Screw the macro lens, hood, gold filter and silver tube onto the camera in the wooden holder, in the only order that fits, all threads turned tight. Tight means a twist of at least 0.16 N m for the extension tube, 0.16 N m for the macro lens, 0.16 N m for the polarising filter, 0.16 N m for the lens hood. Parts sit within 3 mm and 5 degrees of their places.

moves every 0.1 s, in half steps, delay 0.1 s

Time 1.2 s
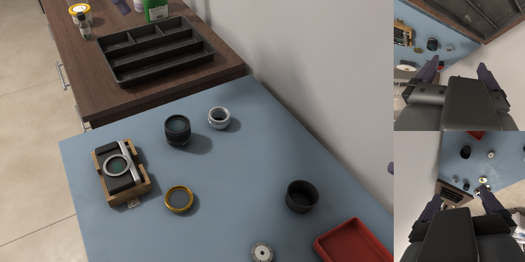C549 R554551299482585550453537420094e524485206 L469575416549584476560487579094e436516344

hold
B501495500
B505484500
B510469500
B514456500
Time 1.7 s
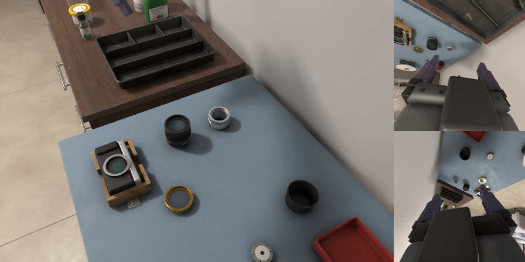C549 R557552296482585550453537420094e526485204 L472575414549584477560487579094e438516342

B516450500
B515450500
B513457500
B510469500
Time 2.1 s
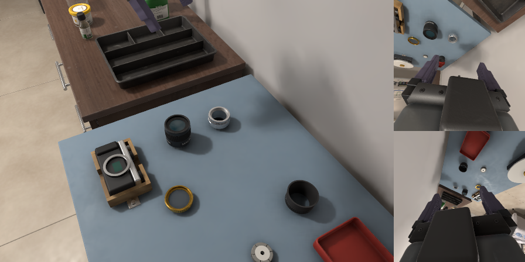C549 R574551280482585550453537420094e541485189 L489575397550584476560487579094e453516327

B506484500
hold
hold
hold
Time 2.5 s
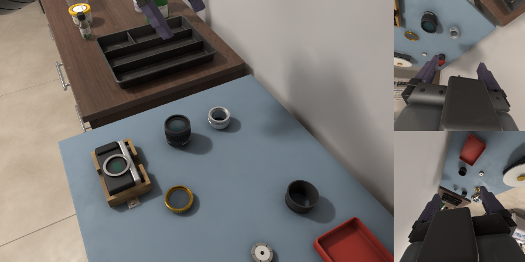C549 R578551275482585550453537420094e548485182 L493575392549584476560487579094e460516320

hold
hold
hold
R500502500 L500502500
R500508500e500508500 L500508500e500508500
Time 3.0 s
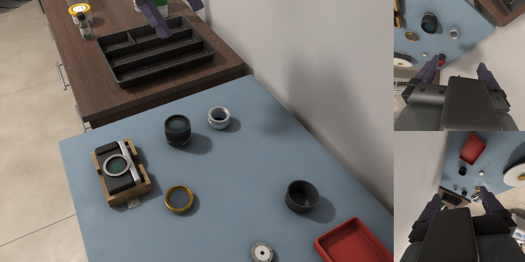C549 R578551276482585550453537420094e547485183 L493575393549584476560487579094e459516321

R500522500e500522500 L500522500e500524500
R500536500e500536500 L500536500e500538500
R500546500e499544501 L500546500e501542501
R500552500e499546501 L500552500e504540501
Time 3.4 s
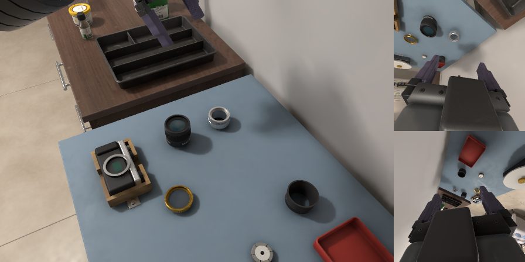C549 R578557275482585550453537420094e547490183 L493582393549584476560487579094e459520321

R500550500e499544501 L499550501e503540500
R499544499e500542500 L499542499e500542500
R500538500e500540500 L500538500e499542499
R500540500e500540500 L500540500e500540500
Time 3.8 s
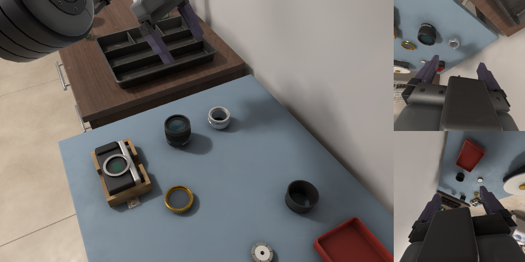C549 R578568275482585550453537420094e547499183 L493592393549584476560487579094e460529321

R500538500e500540500 L500540500e500540500
R500540500e500540500 L500540500e500540500
R500540500e500540500 L500540500e500540500
R500538500e500540500 L500536500e499542499
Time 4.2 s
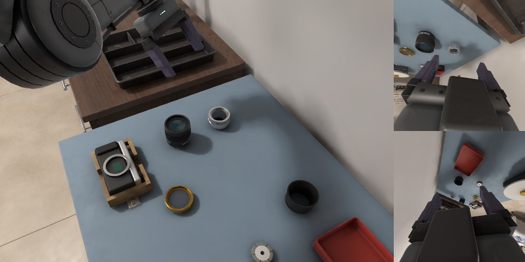C549 R578577276482585550453537420094e547508183 L493601393549584476560487579094e460538321

R500528500e503536497 L500526500e494544497
Re503520497 L500512500e496528499
L500504500
hold
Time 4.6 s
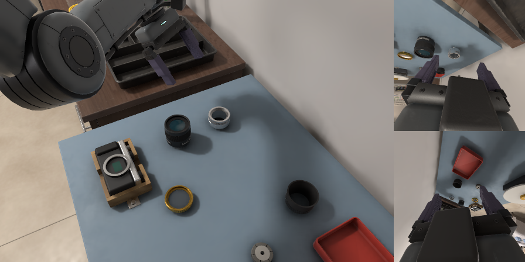C549 R578581275482585550453537420094e548515182 L493606393549584476560487579094e459547320

hold
hold
L510506490514520500488
R500502500 L521510482530544501500
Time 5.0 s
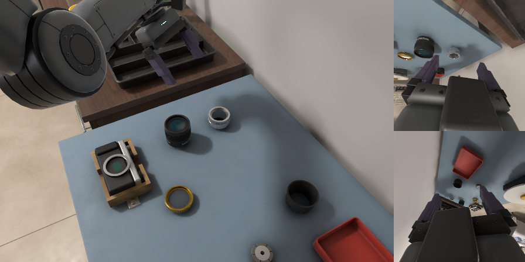C549 R578581276482585550453537420094e548515182 L493606393549584477562486577094e459546321

L530516473541568504500
L532518473550586507500
L535518470551594508500
L537518469547596510500
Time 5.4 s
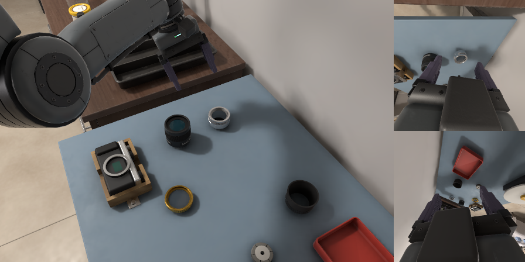C549 R578582276482585550453537420094e548515182 L500609387533593483593471525082e455549314

L535518470541600513500
L535518470535602515500
L535518470528602520500
L532516470521598521500
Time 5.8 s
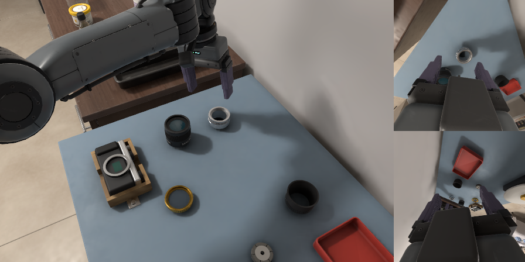C549 R578582276482585550453537420094e548515182 L508613380513599494583486446082e443553314

L525512477514580517500
L517508486507554510500
L508502494503528503500
hold
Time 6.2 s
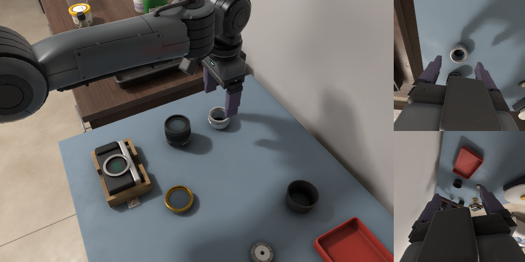C549 R578582276482585550453537420094e548515182 L513616376500600500547500412082e439553323

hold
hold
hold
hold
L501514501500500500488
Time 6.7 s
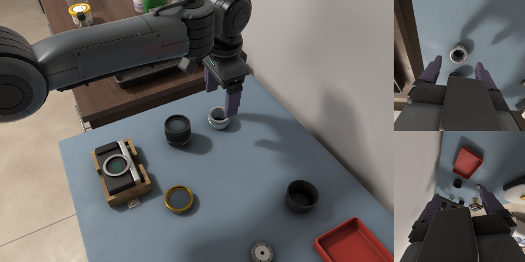C549 R578582275482585550453537420094e548515182 L513615376500600500543500410082e439553323

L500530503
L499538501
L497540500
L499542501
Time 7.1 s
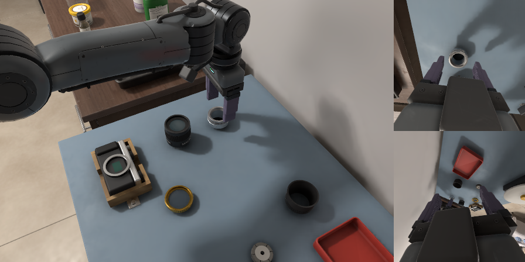C549 R578582276482585550453537420094e548515182 L513621376500600500543500410071e440553323

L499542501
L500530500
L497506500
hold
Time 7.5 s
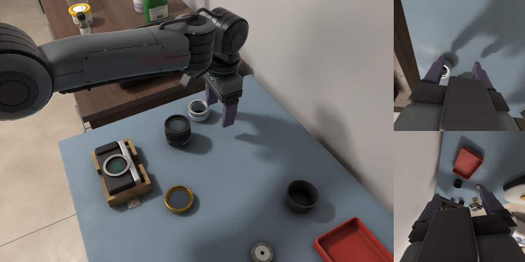C549 R578582275482585550453537420094e548515182 L513626376500600500543500410070e441552324

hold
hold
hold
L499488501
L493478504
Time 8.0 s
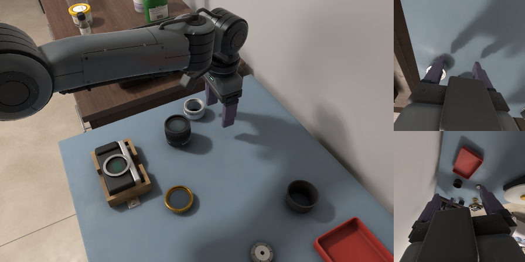C549 R578582275482585550453537420094e548515182 L513625376500600500543500410070e441552324

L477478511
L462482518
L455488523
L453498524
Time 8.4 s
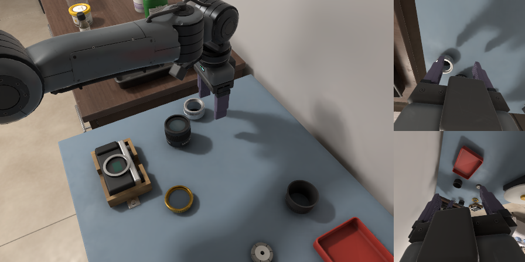C549 R578582275482585550453537420094e548515182 L507621379500600500543500410070e437553323

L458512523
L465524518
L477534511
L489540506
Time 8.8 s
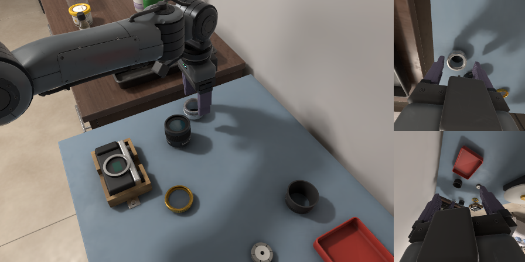C549 R578582276482585550453537420094e548515182 L498624384500600500543500410070e434554322

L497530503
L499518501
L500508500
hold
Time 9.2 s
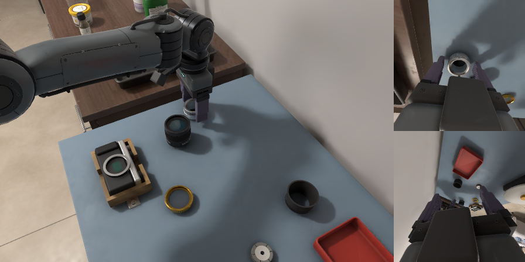C549 R578582276482585550453537420094e548515182 L497630384500600500543500410070e434554322

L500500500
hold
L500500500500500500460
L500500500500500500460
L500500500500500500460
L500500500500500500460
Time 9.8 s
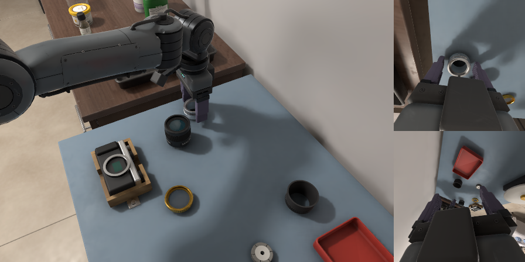C549 R578582275482585550453537420094e548515182 L497630384500600500543500410065e434554323

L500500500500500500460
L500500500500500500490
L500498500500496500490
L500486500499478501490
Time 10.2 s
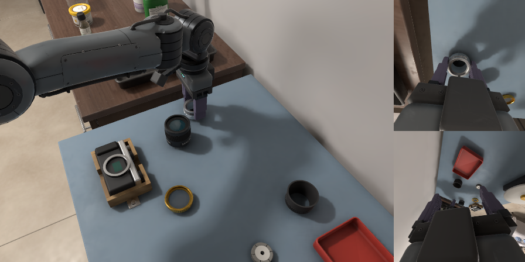C549 R578582275482585550453537420094e548515182 L497630384500600500544500410051e434554323

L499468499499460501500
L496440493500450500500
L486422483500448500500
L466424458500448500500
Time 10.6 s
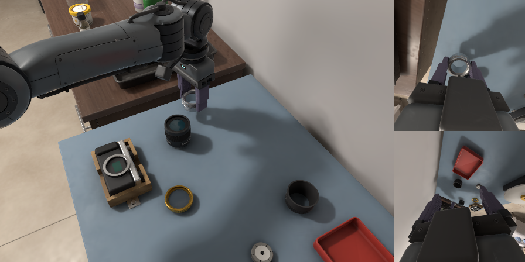C549 R578582276482585550453537420094e548515182 L497620383500600500569500427051e433554321

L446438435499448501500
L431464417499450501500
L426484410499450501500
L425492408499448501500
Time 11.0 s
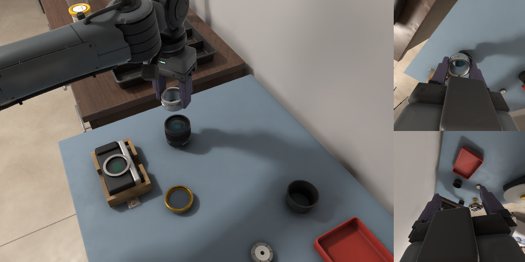C549 R578582276482585550453537420094e548515182 L484609368500600500591500459051e418555313

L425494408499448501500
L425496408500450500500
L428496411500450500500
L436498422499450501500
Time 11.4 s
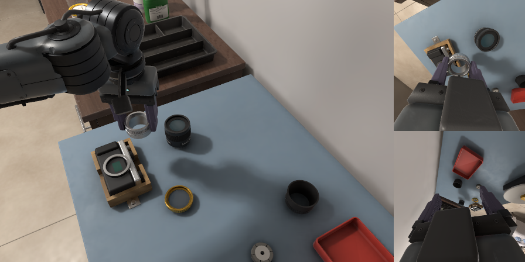C549 R578582275482585550453537420094e548515182 L468608348500600500600500498051e396551303

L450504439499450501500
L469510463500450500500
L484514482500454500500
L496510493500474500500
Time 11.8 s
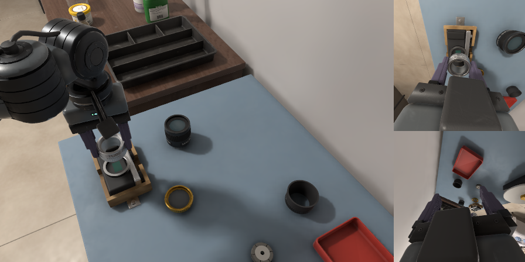C549 R578582275482585550453537420094e548515182 L459609337500600500594500535051e383545298

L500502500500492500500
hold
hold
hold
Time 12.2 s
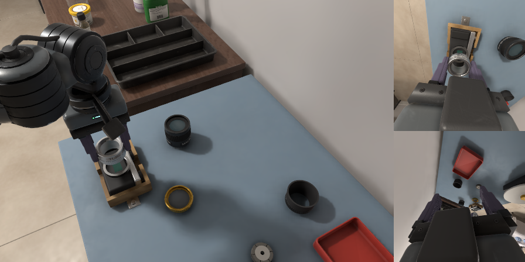C549 R578582276482585550453537420094e548515182 L458610336500600500591500542051e383545297

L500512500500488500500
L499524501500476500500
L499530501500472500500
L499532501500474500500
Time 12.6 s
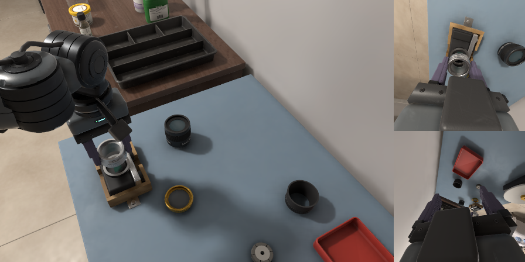C549 R578582275482585550453537420094e547515182 L458613336500600500585500553051e386545293

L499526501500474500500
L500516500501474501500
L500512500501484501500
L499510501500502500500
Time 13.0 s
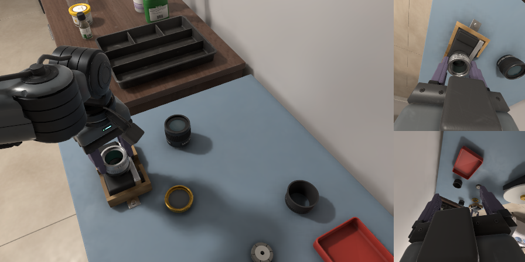C549 R578582275482585550453537420094e548515182 L458618337500600500573500568051e392546286

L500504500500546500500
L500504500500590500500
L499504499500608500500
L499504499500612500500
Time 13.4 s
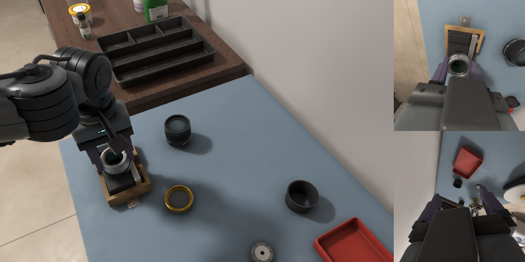C549 R578582276482585550453537420094e547515182 L458618337500600500595500531051e391545286

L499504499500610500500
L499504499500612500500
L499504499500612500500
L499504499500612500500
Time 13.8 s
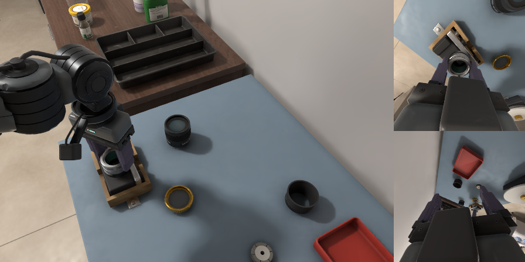C549 R578582276482585550453537420094e547515182 L459618337500600500587500450051e387544286

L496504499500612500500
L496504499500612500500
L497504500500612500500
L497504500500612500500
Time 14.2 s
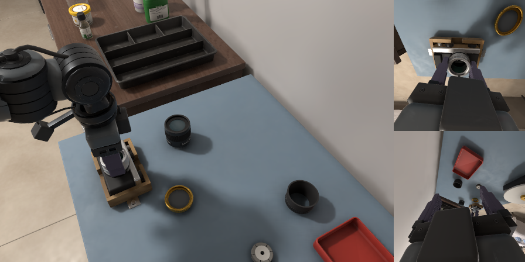C549 R578582276482585550453537420094e548515182 L459618336500600500521500402051e385543287

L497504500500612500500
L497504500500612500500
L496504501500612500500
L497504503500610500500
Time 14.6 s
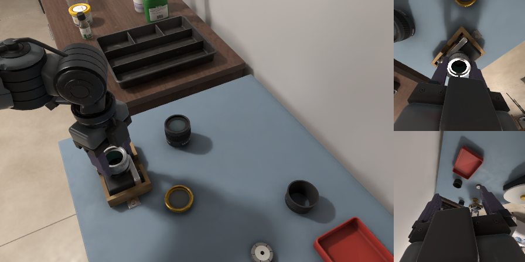C549 R578582275482585550453537420094e548515182 L458618336500600500442500419051e386544289

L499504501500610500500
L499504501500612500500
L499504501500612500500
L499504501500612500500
